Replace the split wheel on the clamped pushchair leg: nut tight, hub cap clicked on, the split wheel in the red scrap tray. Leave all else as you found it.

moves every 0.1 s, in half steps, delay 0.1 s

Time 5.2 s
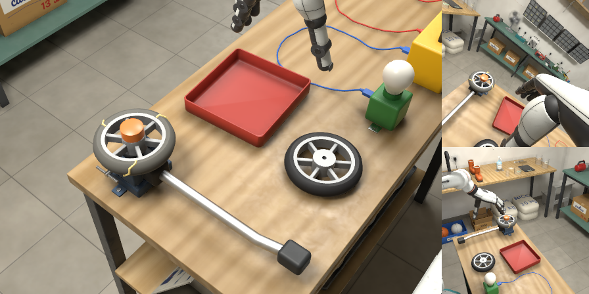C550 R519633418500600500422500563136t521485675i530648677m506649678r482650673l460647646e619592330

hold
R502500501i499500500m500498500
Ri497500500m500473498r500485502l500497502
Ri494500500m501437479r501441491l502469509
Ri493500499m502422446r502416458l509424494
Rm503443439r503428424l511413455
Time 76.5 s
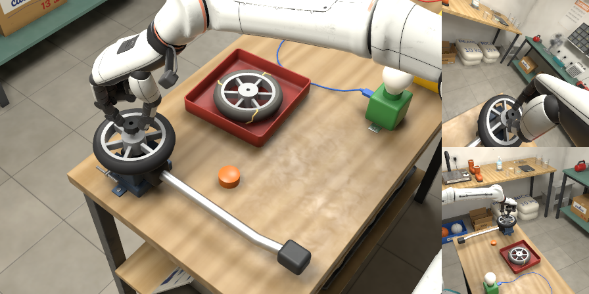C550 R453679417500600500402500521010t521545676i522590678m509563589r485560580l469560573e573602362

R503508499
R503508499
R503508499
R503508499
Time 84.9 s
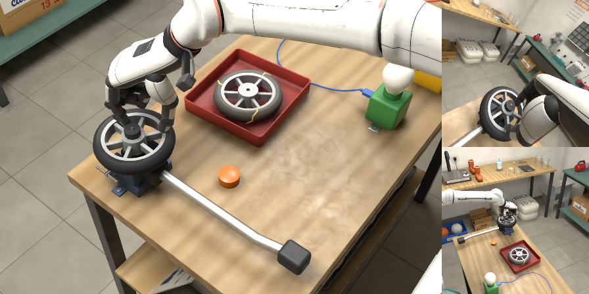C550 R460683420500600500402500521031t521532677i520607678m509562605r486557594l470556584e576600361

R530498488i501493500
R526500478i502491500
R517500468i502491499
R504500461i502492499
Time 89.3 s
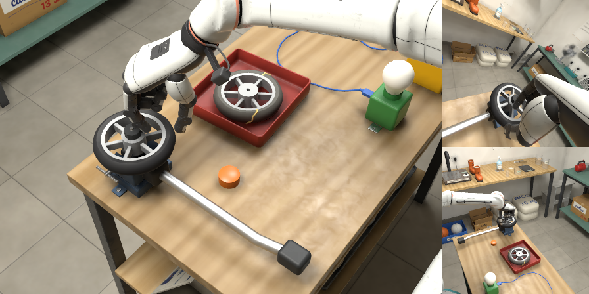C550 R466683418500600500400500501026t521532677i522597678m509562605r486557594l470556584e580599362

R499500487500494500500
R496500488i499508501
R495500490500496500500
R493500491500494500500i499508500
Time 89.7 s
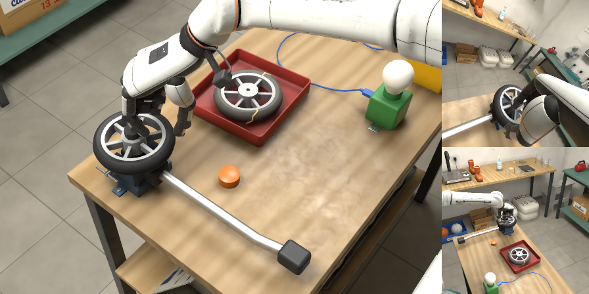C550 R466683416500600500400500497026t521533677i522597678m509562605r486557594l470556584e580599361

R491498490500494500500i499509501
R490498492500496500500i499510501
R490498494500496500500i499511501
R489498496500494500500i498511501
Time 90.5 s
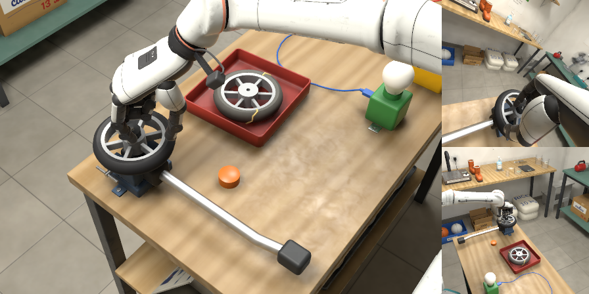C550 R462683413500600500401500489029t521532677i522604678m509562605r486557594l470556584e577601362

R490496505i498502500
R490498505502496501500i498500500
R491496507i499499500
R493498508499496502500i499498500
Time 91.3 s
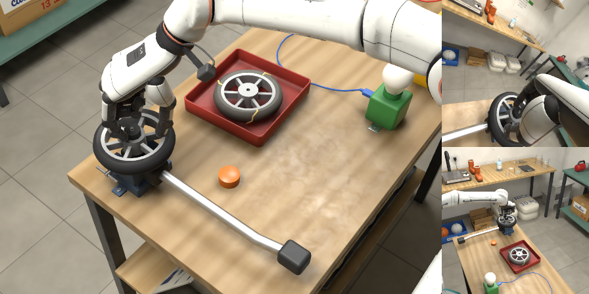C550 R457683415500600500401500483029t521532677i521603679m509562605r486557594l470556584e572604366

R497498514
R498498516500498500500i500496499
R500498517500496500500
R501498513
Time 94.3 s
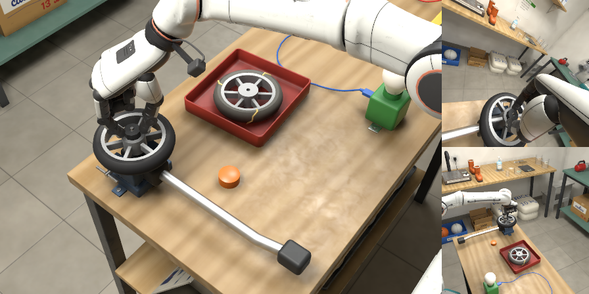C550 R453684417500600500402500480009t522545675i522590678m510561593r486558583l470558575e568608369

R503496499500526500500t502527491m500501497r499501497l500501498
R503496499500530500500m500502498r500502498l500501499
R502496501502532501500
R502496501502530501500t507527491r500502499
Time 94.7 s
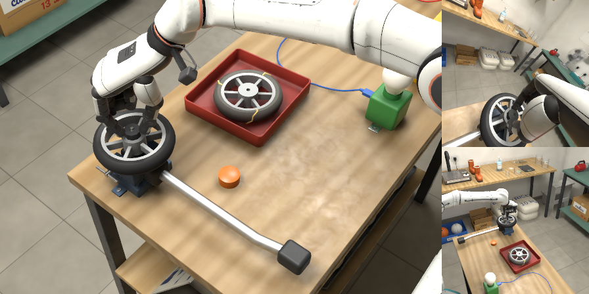C550 R453684417500600499400500498010t518545675i523589678m510563590r486559580l469559573e570605366

R504496501503528499500
R504496501503524499500
R504496501502522501500t509528491
R504496501502522501500
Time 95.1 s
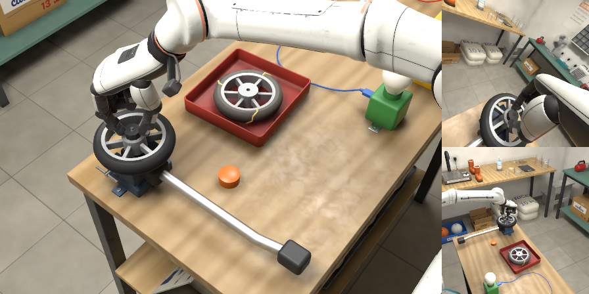C550 R453684417500600500402500519010t517545675i524589678m510564589r486561579l469559572e572603362

R504496501503522499500
R504496501501522498500t511528491i503473490
R504496501500522500500
R504496501502524501500
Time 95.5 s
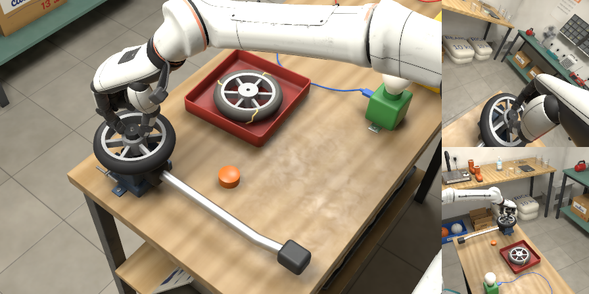C550 R453684417500600500406500534010t517545676i524588678m510564589r486561579l469559572e573601360

R504496501503520499500
R504496501501514498500t512528490
R504496501501510498500
R504496501500508500500t513529490
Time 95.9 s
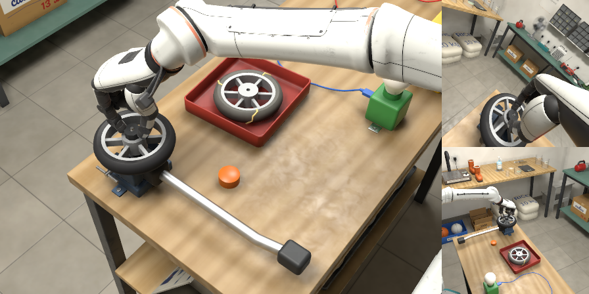C550 R453684417500600500412500547010t517545676i524588678m510564589r486561579l469559572e574601358

R504496501500508500500
R504496501501508498500
R504496501501508498500t514529490
R504496501500510500500
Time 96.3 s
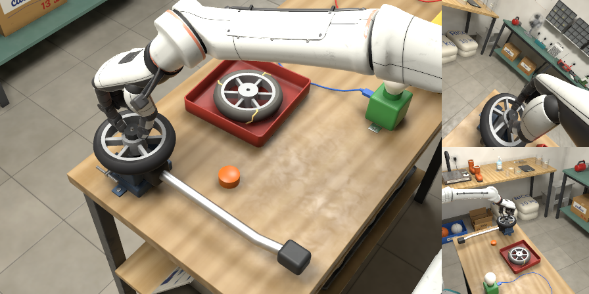C550 R453684417500600500414500551010t517545676i524588678m510564589r486561579l469559572e574601358

R504496501500510500500
R504496500500510500500
R504496500500510500500t516529489i502474490
R503498499500500500500
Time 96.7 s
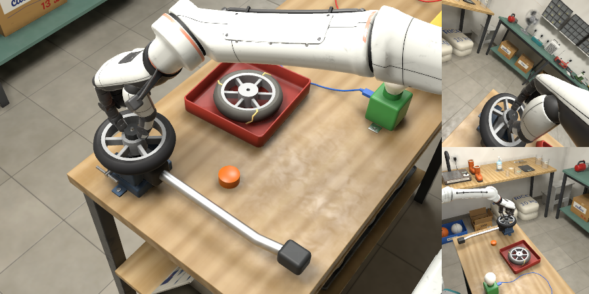C550 R453684417500600500417500556010t517545676i524588678m510564589r486561579l469559572e574601357

hold
hold
Rt517530490i503475491
hold
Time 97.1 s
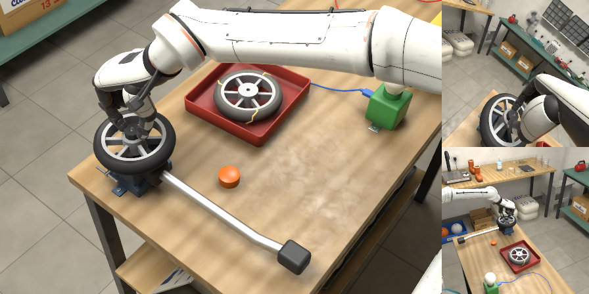C550 R452684417499600500416500554010t517544675i522588677m510564589r486561579l469559572e574601357

Rt517528491i503476492
Rt508514497i501488497
Rt499500500i501500500
R504498501t500499500i501501500
Rt500499500i500501500
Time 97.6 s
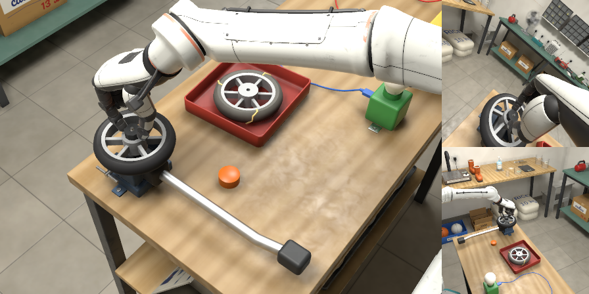C550 R452684417499600500416500555013t516543676i522590678m510564589r486561579l469559572e574601357

Rt501498500i500501500
Rt501497500i500503500
Rt503492500i500507500m500500503r500497504l500500503
Rt503494501i499508500m499499508r500497509l501497507
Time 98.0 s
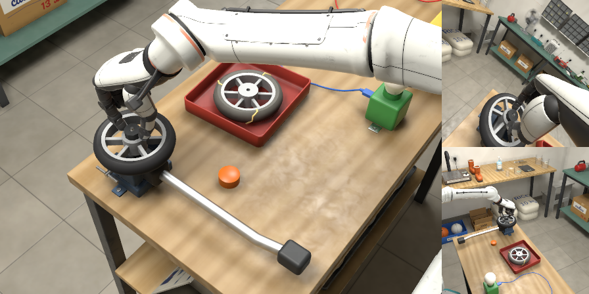C550 R453684417500600500417500555017t517540676i522593678m510564589r486561579l469559572e574601357

Ri499504500m499501510r500498506l500498505
Rt502499500m499500509r500499504l501497507
R503484499m500500504r500500503l501499506
R503464499t501500500m500500503l501499505
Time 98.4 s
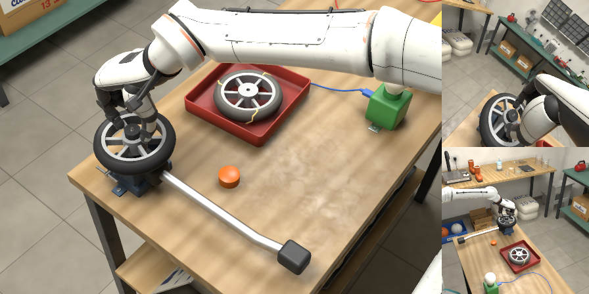C550 R453684417500600500417500556025t520535676i522599678m509563600r486557587l469556580e574601357

R520454499500504500500t501494500i500505500m500500503r500500503
R549458495500508500500t500491500i499508500r500500503l501500501
R576470493500512500500m500500503r500500503
R592484490500516500500i500504500m500499502r500500503
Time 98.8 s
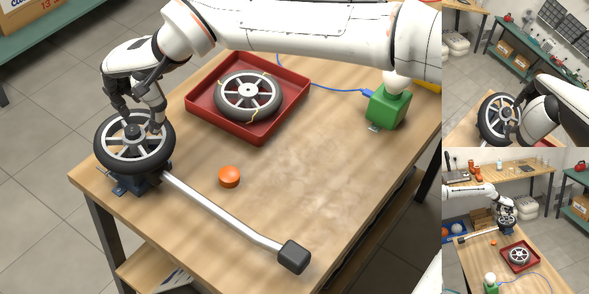C550 R459675417499600500419499559034t521528676i521605678m509563603r486557591l470556584e579598355

R596498490501518498500m500499502
R599506489499518497500
R597518488499516497500
R592532490500516496500
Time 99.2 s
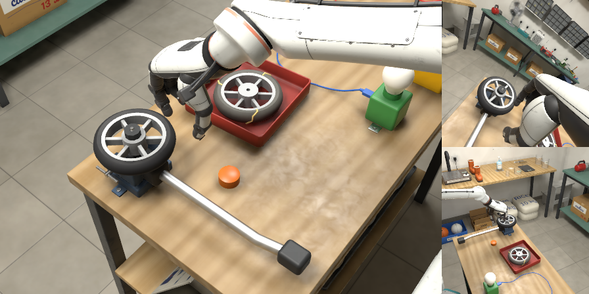C550 R480675414498600500428499569037t521526676i522607678m509562605r486557593l470556584e595593347

R581552490500514496500
R567570494500512496500
R547580495499508497500
R529580496501504498500
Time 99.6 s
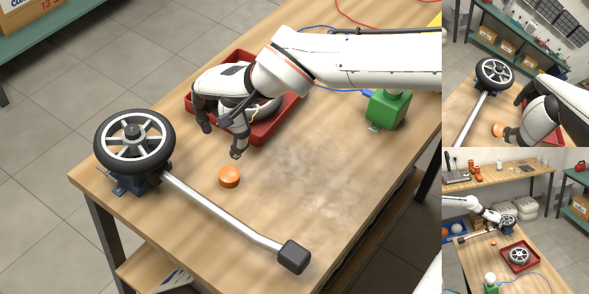C550 R496688412499600500435500576037t521526676i522607678m509562605r486557593l470556584e606591341

R516568498501502498500
R510552497
R504528500
hold
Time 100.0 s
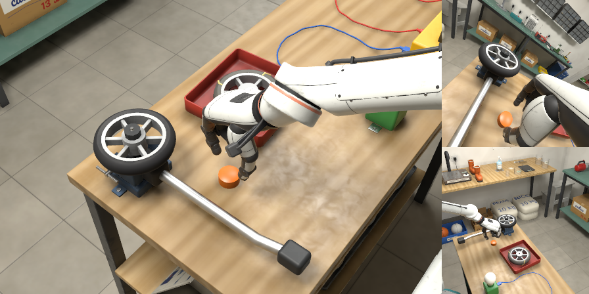C550 R499702412500600500436500577037t521526676i522607678m509562605r486557593l470556584e603592343

hold
R502502501
R501522503
R503542503500498500500
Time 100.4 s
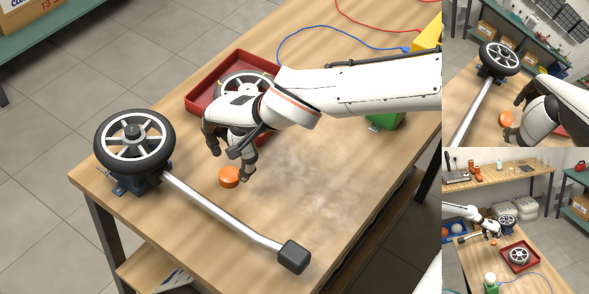C550 R499703412500600500436500577037t521526676i522607678m509562605r486557593l470556584e603592343

R503548503
R501538503
R502520501
hold
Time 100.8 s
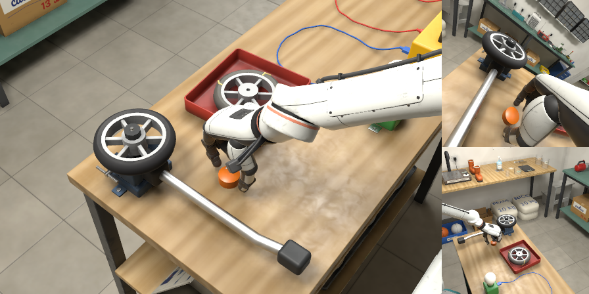C550 R498712413500600500435500576037t521526676i522607678m509562605r486557593l470556584e598592346

hold
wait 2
Rt500506500i499494500
Rt500511500i499489500
Rt501512500i500488500
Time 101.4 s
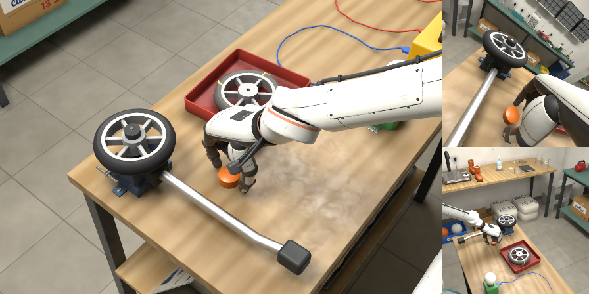C550 R499712413500600500436500576036t521527676i521606678m509562605r486557593l470556584e598592346

Rt500501501i500498500
Rt500506499i501492498m500500499r500500499l500500499
Rt502518496i503480495m500500496r500500496l500500497
Rt503531491i505468490m500500495l501500496
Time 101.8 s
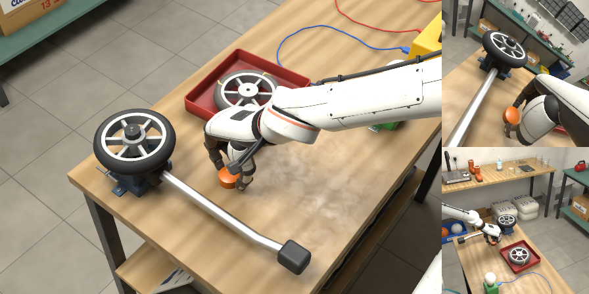C550 R499712413500600500436500576024t521535677i521598678m509562605r486557593l470556584e598592346

Rt503532490i504469490m500500495r500500496l501501496
Rm500500495r500500496l501501496
Rm500500496r500500496
Rm500500496r500501496l500501497
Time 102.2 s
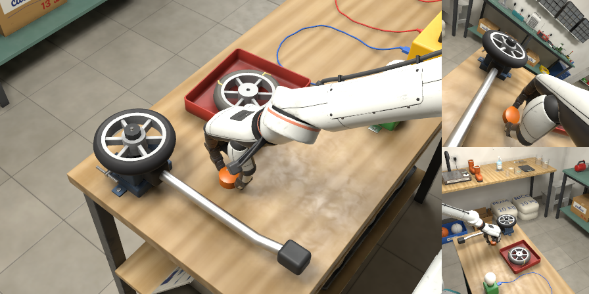C550 R499712413500600500436500576020t521537676i521594677m509562599r486557588l470557579e598592346

Rm500500496r500501496l500501497
hold
Rm500500496r499501496l500501497
hold
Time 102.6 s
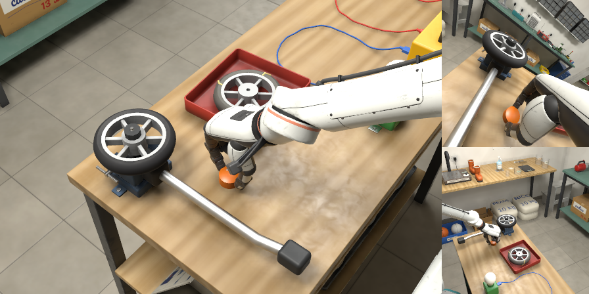C550 R499712413500600500436500576020t521537676i521595677m509562594r486558583l470558575e598592346

R502500501m500501497r499501497l500501498
Rm500502498r500502498l500501498
hold
hold
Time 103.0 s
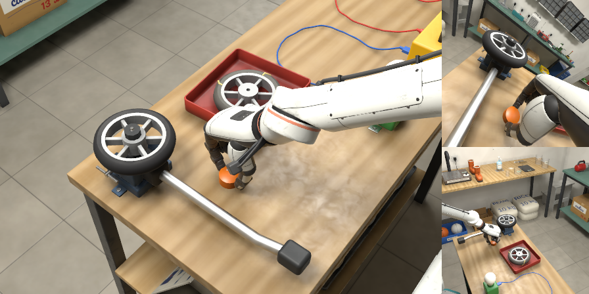C550 R499712413500600500436500576021t521537676i521595677m509564590r486559580l469559572e598592346

R502478501
R500452500
R500424500
R497408501
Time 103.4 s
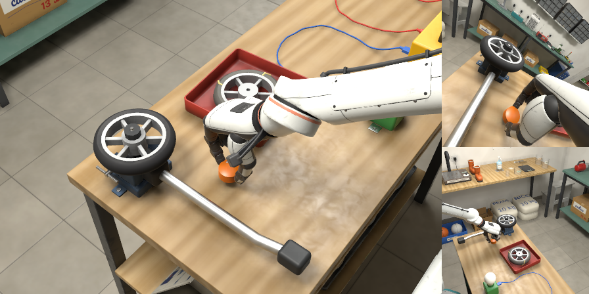C550 R499706413500600500436500577021t521537676i521595677m509564589r486560579l469560572e600592345

R490400503500496500500
R480402503500490500500
R462408505499484497500
R446418507499478497500
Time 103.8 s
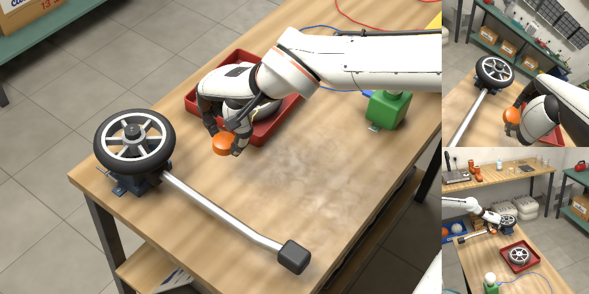C550 R495684413499600501432499573021t521537676i521595677m509564589r486560579l469560572e607591341

R431440508498470499500
R422460508497466501500
R417478511499466502500
R417490511499466502500
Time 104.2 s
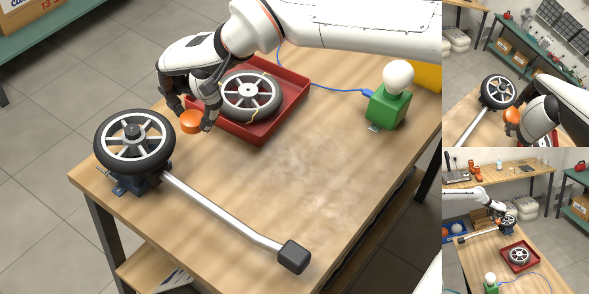C550 R479672415501600500417501556021t521537676i521595677m509564589r486560579l469560572e598592346

R417498511499466504500
R417502511499466504500
R424508509499468504500
R431514508499472504500
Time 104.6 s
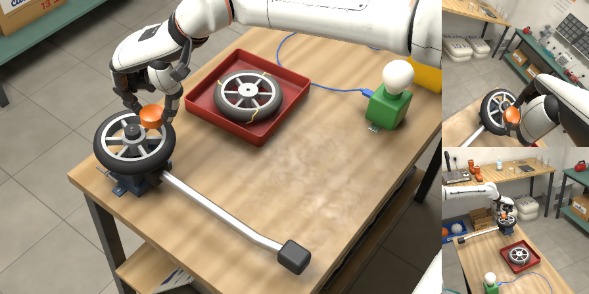C550 R461672417502600500405501532021t521537676i521595677m509564589r486560579l469560572e582597356

R457524505499482504500
R484532502
R499522502
hold
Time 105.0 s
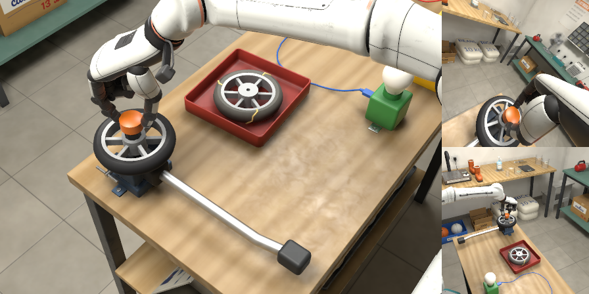C550 R453677418501600500402501522021t521537676i521595677m509564589r486560579l469560572e573602362

hold
hold
R501500498
R501504496
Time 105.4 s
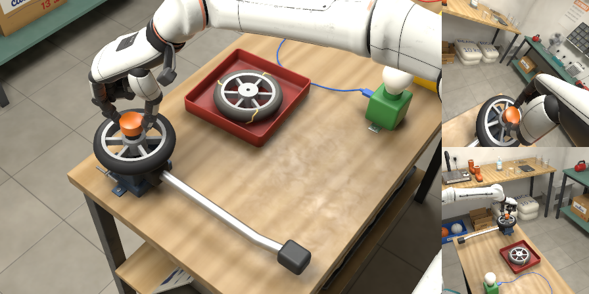C550 R453678418500600500402500522021t521537676i521595677m509564589r486560579l469560572e573602362

R501508496
R503508499
R502508501
R502510501
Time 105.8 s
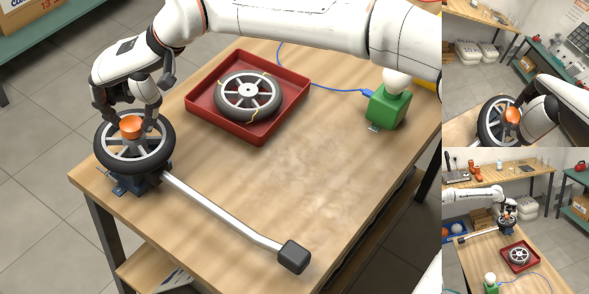C550 R453680418500600500402500522021t521537676i521595677m509564589r486560579l469560572e573602362

R503510499
R503510499
R503508499
R503510499500498500500
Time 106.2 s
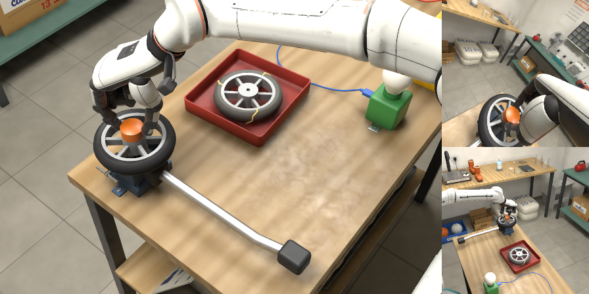C550 R453682418500600500402500522021t521537676i521595677m509564589r486560579l469560572e573602362

R503512499
R503516499500500500500
R503520499
R503524499
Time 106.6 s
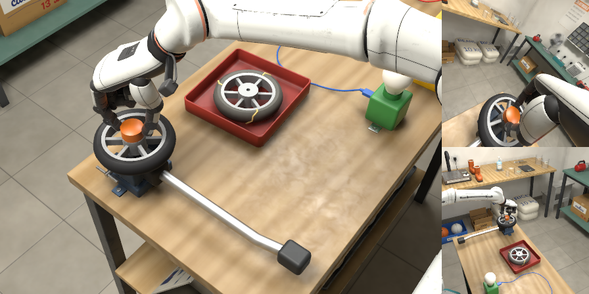C550 R453682418500600500402500522021t521537676i521594677m509564589r486560579l469560572e573602362

R502498501500500500500
R503498499
hold
hold
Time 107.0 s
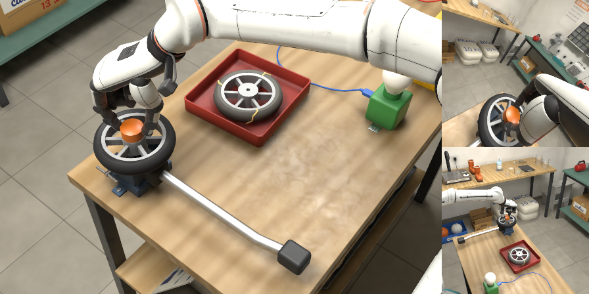C550 R453682418500600500402500522021t521537676i521595677m509564589r486560579l469560572e573602362

hold
hold
R503496499
R503492499
hold
R503492499
hold
hold
R503498499
R503498499500500500500
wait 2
